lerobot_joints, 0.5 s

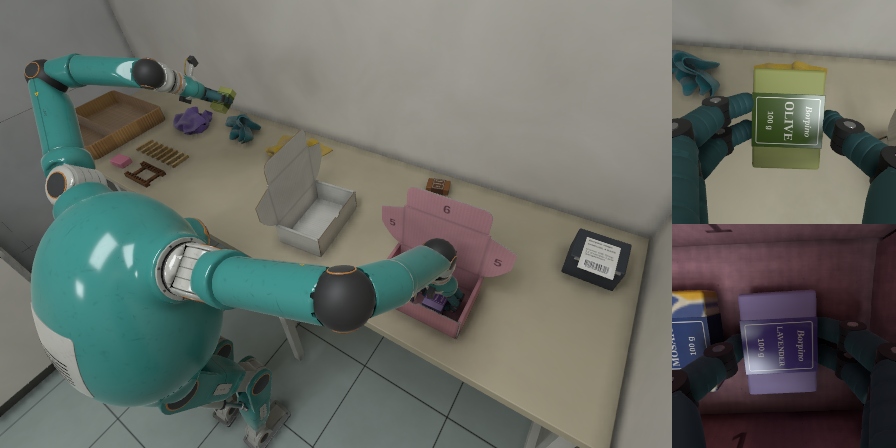R joints 48 113 -62 95 -67 45 -96, 403 -594 22, 23 0 -97, 1 -100 1, 47, tips 0 -35 145, 12 29 146, -12 29 146. L joints 149 82 -99 126 -102 73 -11, 518 192 349, 77 1 -64, 1 -100 0, 47, tips 0 35 145, 12 -29 147, -12 -29 146. Torso joints 438. Base. Camera -136 -740 855, 54 45 -71, 56 -82 -10
{"right_j1.pos": 48.2, "right_j2.pos": 113.0, "right_j3.pos": -61.7, "right_j4.pos": 95.1, "right_j5.pos": -66.7, "right_j6.pos": 45.3, "right_j7.pos": -96.2, "right_grip.pos": 37, "right_thumb_x.pos": 0.0, "right_thumb_y.pos": -35.1, "right_thumb_z.pos": 145.3, "right_index_x.pos": 11.5, "right_index_y.pos": 29.1, "right_index_z.pos": 146.1, "right_middle_x.pos": -11.5, "right_middle_y.pos": 29.1, "right_middle_z.pos": 145.6, "left_j1.pos": 149.1, "left_j2.pos": 82.4, "left_j3.pos": -99.3, "left_j4.pos": 126.2, "left_j5.pos": -101.9, "left_j6.pos": 72.5, "left_j7.pos": -11.4, "left_grip.pos": 38, "left_thumb_x.pos": 0.0, "left_thumb_y.pos": 35.3, "left_thumb_z.pos": 145.2, "left_index_x.pos": 11.5, "left_index_y.pos": -29.3, "left_index_z.pos": 146.8, "left_middle_x.pos": -11.5, "left_middle_y.pos": -29.0, "left_middle_z.pos": 146.1, "t1.pos": 438.3, "forward.pos": 0.0, "left.pos": 0.0, "turn_left.pos": 0.0}

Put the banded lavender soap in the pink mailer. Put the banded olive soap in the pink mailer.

{"right_j1.pos": 48.1, "right_j2.pos": 112.8, "right_j3.pos": -61.9, "right_j4.pos": 94.9, "right_j5.pos": -66.0, "right_j6.pos": 45.1, "right_j7.pos": -96.8, "right_grip.pos": 47, "right_thumb_x.pos": 0.0, "right_thumb_y.pos": -41.2, "right_thumb_z.pos": 145.3, "right_index_x.pos": 11.5, "right_index_y.pos": 33.7, "right_index_z.pos": 146.4, "right_middle_x.pos": -11.5, "right_middle_y.pos": 35.7, "right_middle_z.pos": 145.9, "left_j1.pos": 149.2, "left_j2.pos": 82.3, "left_j3.pos": -99.2, "left_j4.pos": 126.1, "left_j5.pos": -101.8, "left_j6.pos": 72.7, "left_j7.pos": -11.4, "left_grip.pos": 26, "left_thumb_x.pos": 0.0, "left_thumb_y.pos": 24.4, "left_thumb_z.pos": 143.3, "left_index_x.pos": 11.5, "left_index_y.pos": -20.5, "left_index_z.pos": 145.1, "left_middle_x.pos": -11.5, "left_middle_y.pos": -20.3, "left_middle_z.pos": 144.2, "t1.pos": 438.0, "forward.pos": 0.0, "left.pos": -0.2, "turn_left.pos": 0.0}
